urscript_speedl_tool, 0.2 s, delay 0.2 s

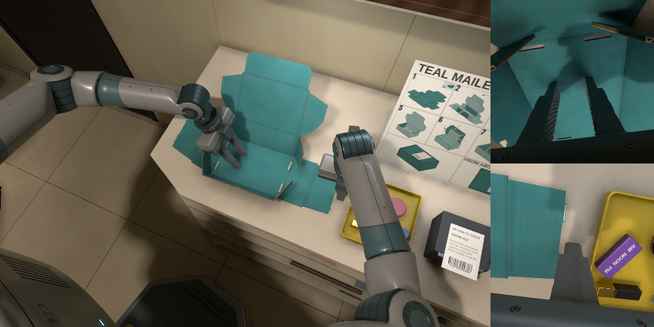R 189 905 343, 6 100 -3, 92 -7 -39, 0. L -97 916 474, 35 93 -15, 40 0 92, 36. Base. Camera 934, -8 89 44, 100 9 0

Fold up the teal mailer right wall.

speedl(in_tool([0.003, 0.001, 0.003, 0.00, 0.00, 0.00]), a=5) # right
rq_move(255) # right
speedl(in_tool([0.000, 0.000, 0.000, 0.00, 0.00, 0.00]), a=5) # left
rq_move(183) # left
set_base([0.000, 0.000, 0.00])
